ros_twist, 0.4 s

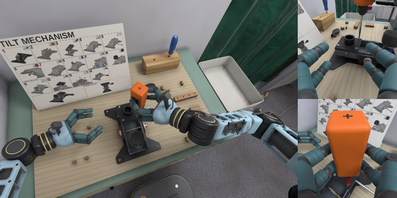R 485 81 221, 77 54 -34, 57 -82 0, 35, tips 18 -25 130, 19 26 131, -19 27 131, -19 -25 130. L 492 247 125, 24 -94 -22, -97 -25 -1, 59, tips 19 38 131, 19 -38 131, -19 -37 132, -19 38 131. Base. Camera 253 182 692, 42 -25 -87, -33 -94 11

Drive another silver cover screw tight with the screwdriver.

right_twist: {linear: {x: -0.001, y: 0.000, z: -0.014}, angular: {x: 0.00, y: 0.00, z: 0.00}}
right_gripper: {position: 0.021}
right_thumb: {thumb_x: 0.000, thumb_y: 0.000, thumb_z: 0.000}
right_index: {index_x: 0.000, index_y: 0.000, index_z: 0.000}
right_middle: {middle_x: 0.000, middle_y: 0.000, middle_z: 0.000}
right_ring: {ring_x: 0.000, ring_y: 0.000, ring_z: 0.000}
left_twist: {linear: {x: -0.001, y: 0.000, z: 0.001}, angular: {x: 0.00, y: 0.00, z: 0.00}}
left_gripper: {position: 0.060}
left_thumb: {thumb_x: 0.000, thumb_y: 0.000, thumb_z: 0.000}
left_index: {index_x: 0.000, index_y: 0.000, index_z: 0.000}
left_middle: {middle_x: 0.000, middle_y: 0.000, middle_z: 0.000}
left_ring: {ring_x: 0.000, ring_y: 0.000, ring_z: 0.000}
cmd_vel: {linear: {x: 0.000, y: 0.000}, angular: {z: 0.000}}
